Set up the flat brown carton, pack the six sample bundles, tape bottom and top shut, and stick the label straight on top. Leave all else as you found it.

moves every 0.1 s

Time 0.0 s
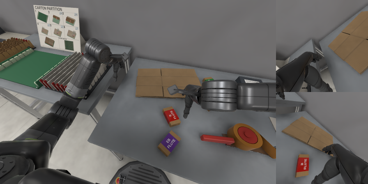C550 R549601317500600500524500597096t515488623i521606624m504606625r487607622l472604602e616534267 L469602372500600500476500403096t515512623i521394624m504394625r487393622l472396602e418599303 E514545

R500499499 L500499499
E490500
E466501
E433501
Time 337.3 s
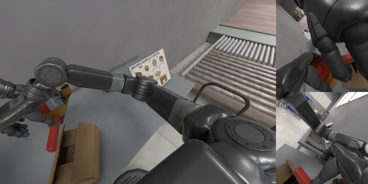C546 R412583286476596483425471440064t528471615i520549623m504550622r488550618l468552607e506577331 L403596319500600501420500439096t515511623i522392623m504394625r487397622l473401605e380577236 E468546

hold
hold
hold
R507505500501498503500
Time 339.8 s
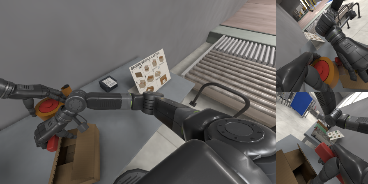C546 R413616288472595485429469437064t528471615i520549623m504550622r488550618l468552607e516595327 L404596320500600501420500439096t515511623i521392623m504394625r487397622l473401605e380577236 E468546

Rt487519508i500493496m501487491
Rt487521508i500492495m501487490r502487491l502490494
Rt485524506i500494496m500489489r502489490l501490494
Rt485535504i499495496m500489489r501489489l501491493
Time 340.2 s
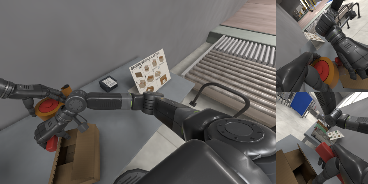C546 R413616288472595485429469437026t510496625i521540617m505533608r491532606l475545601e516596327 L404596320500600501420500439096t514512623i521392623m504394625r487397622l473401605e380577236 E468546

Rt488542500i499497496m500491489r501490489l501491493
Rt497543496i499497497m500495491r501492490l500491493
Rt507541493i499498496m500498494r501495492l500491492
Rt514538491i499497496m500497492r501498493l499491492
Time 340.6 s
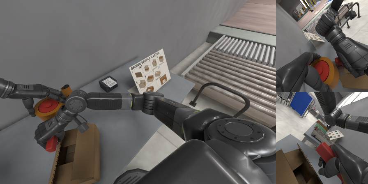C546 R413616288472595485428469437000t504523625i519536613m505531603r492523594l478537593e516596327 L404596319500600500420500439096t513512623i521392623m504395626r487397622l473401605e380577237 E468546

Rt520536489i500498496m500495490r500500495l498492491
Rt522535487i500498496m500493489r500500496l497492490 Lt501460504i496520505m501515501
Rt520534484i500497496m500492488r500500495l498493490
Rt515534482i499493493m500494489r500500495l498496492 L501498500500500500500t502470505i497515504m501512501r502506501
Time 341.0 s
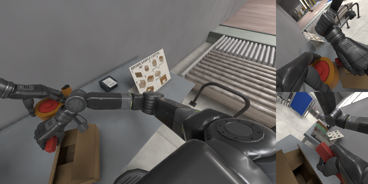C546 R413616288472595485429469437000t519534624i520541612m505528594r492522586l477526579e516596327 L404596319500600500420500440096t513513622i521392623m504395626r487398623l473401605e380577237 E468546

Rt512534481i499491492m500498492r500501495l498498494 Lt500489503i499505502m500503501r501502500l500499500
Rt509533481i499490491m500499494r500501496l498499494 Lt500499500i500500499m500499500r500499500
Rt508533481i498489490m500500494r500501496l498499494 Lt499499500i500499499m500497499r500498500
R502498500t506533481m500500494r500501495l498499493 Lt499500500i500498499m500497498r500497500l500498499
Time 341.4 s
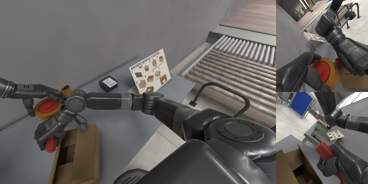C546 R413616287472595484429469437000t519537622i521544612m505527587r492523581l477526576e516596327 L404596320500600500420500440096t513515622i521393624m504394626r487396623l473400605e380577237 E468546

Rt505533481i499489490m500500494r500501495l498498493 L502499499t500501500i500495498m500497498r500497499l500498499
Rm501501494r500501495 Lt500504499i500491495m500494497r500494497l500495497
Rt505533480i498489491m501501494r500502496 Lt501511494i500486491m500489494r500489494l499487491
Lt501513492i500486490m500486491r500487492l499483487
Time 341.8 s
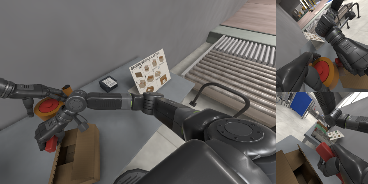C546 R413616288472595483429468437000t517539621i521546610m505529582r492525576l477525574e516596326 L404596320500600500420500440096t514522619i521383619m504385621r487387618l473392600e380577237 E468546

Rt508531481i499489491m500501495r500502496l500499494 Lt502511493i500490492m500489492
Ri498489491m500501495r500501495 Lt498504496i500497496m500495496r500492494
Ri498490491m500501494 Lt500501499i500501500
Rt508530482i499490490m501501495l501499494
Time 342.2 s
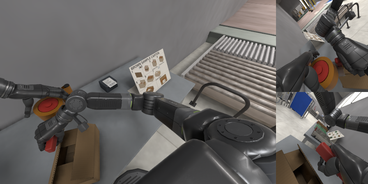C546 R413616288472595483429468437000t518541620i521545607m505531578r492526575l476525573e516596326 L404596319500600500420500440096t514529613i521378613m504377615r487378611l471381591e380577237 E468546

Rt510530482m501501495l502499494
Rt511529483i499490490m501501494r500500496
hold
hold
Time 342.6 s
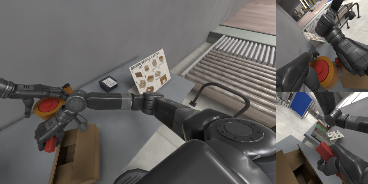C546 R413616288472595484429468437000t522543618i521545603m506532577r491526574l477525572e516596327 L404596319500600500420500440096t515529614i521378614m504378615r487377611l471381591e380577237 E468546

hold
Rt510527484i499491490 L501496500
Rt511527484 L501479500
Rt510526485i499491490 L502461499e497479508
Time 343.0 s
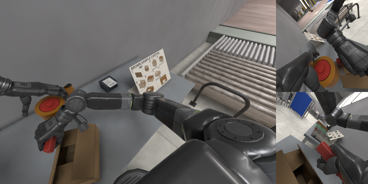C546 R413616288472595483429468437000t527547616i521543598m506532577r492526574l478525572e516596326 L404590320500600500420500440096t515529614i521378614m504378615r487377611l471381591e380575238 E468546

Rt507521487i499492490 L502452499
Rt505520488 L502455499
Rt503519489l501499495 L502471500
L502489500
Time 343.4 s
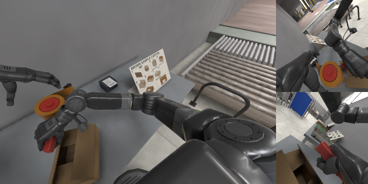C546 R413616288472595484429468437000t528549615i521543596m506532577r492526574l478525572e516596327 L404576320500600500420500440096t515529614i521378614m504378615r487377611l471381591e379566241 E468546

hold
hold
B498502503
B490510511
B479520522
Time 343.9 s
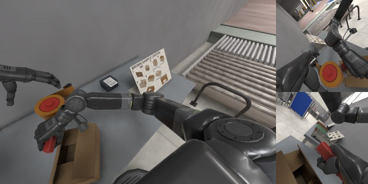C546 R413616287472595483429468438000t527549615i521543595m506532577r492526574l478525572e516596324 L404576319500600499420499440096t515529614i521378614m504378615r487377611l471381591e378566239 E468546

B469529533
B461535542
B457540547
B455541548
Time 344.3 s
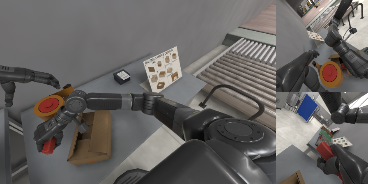C546 R414616286472595484429468437000t527549615i521543595m506532577r492526574l478525572e517596326 L404576318500600500420500440096t515529614i521378614m504378615r487377611l471381591e379566241 E468546

B457539546
B462534541
B470528533
B479519523
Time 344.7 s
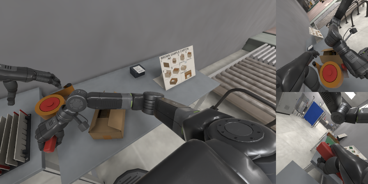C546 R414616288472595484429469437000t527549615i521543594m506532577r492526574l478525572e516596327 L404576320500600500420500440096t515529614i521378614m504378615r487377611l471381591e379566241 E468546

B490509511
hold
hold
hold
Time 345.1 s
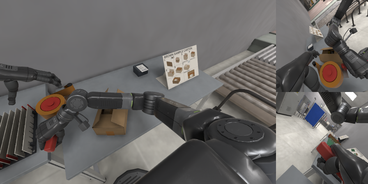C546 R414616288472595484429468437000t527549615i521543594m506532577r492526574l478525572e517596327 L404576320500600500420500440096t515529614i521378614m504378615r487377611l471381591e379566242 E468546

hold
hold
hold
hold
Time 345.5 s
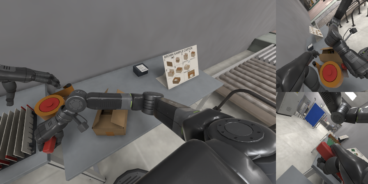C546 R413616287472595484429468437000t527549615i521543594m506532577r492526574l478525572e516596327 L404576319500600500420500440096t515529614i521378614m504378615r487377611l471381591e379566242 E468546

hold
R502499501500500500500 L502499501
Lt512493504i501497499m500498500
Lt542469506i502491494m500492499r500497499l499499499
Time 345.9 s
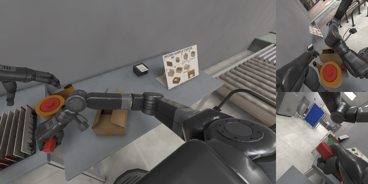C546 R413616287473595482429468438000t527549615i521543594m506532577r492526574l478525572e516596326 L404576319500600500420500440096t517528614i521377613m504377615r487377611l471381591e379566241 E468546

Lt562437495i503490493m500484497r498489495l497499498
Lt554411475i504484487m501477492r497485493l493497496
Lt516403459m501480490r496482488l491498498
Lt482424462i502492492r497489491l491496495
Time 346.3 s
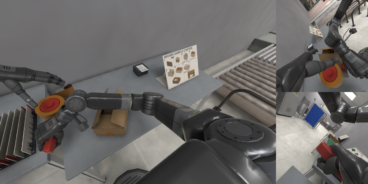C546 R413616287473595482429468438000t527549615i521543594m506532577r492526574l478525572e516596326 L404576319500600500420500440083t584457604i525363603m504356610r485364605l467381590e379566241 E468546

Lt474458479i501496496m500495496r498494494
Lt483485494m500497497
R502497499501501501500 L502499499t491495500
R516489496497509504500 L504507499500499501500t493497501l500499499
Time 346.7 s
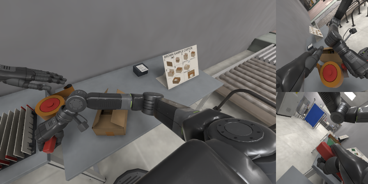C546 R413616287473594482429467438000t527549615i521543594m506532577r492526574l478525572e516596326 L404576319500600500420500440032t560399575i526357597m504347603r483355597l460377586e379566241 E468546

R533479492492520509500 L507517498499497501500
R541471495489526512500 L510520498498497502500t497498499
R537469500487527514500 L510517498498497502500
R532468508486527515500e547535472 L507516499499496502500
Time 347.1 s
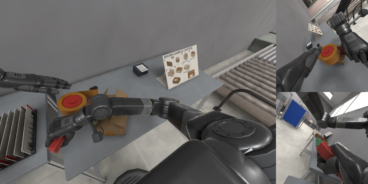C546 R426606286452585479420448472000t527549615i521543594m506532577r492526574l478525572e538606325 L406583319498600498423497437029t556396575i526357597m504347602r483355597l460377585e379570240 E468546

R528467513485526516500 L505517499499496501500
R526464519485525517500 L505516498499496501500
R526463525485524517500 L505516498498496502500t501500500
R526462530486522518500 L506516498498496502500
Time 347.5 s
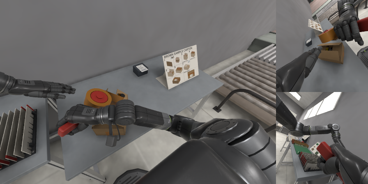C546 R437590294426565483433428516000t527549615i521543594m506532577r492526574l478525572e554620308 L408591319496600495427494432029t556396575i526357597m504347602r483355597l460377585e379573238 E468546

R523463533488520519500 L507516498498496502500t501500500
R520465537489518519500 L506516499499496502500t499500500
R518466540490516519500 L505516499499497501500
R515469543492514519500 L505515498499497501500
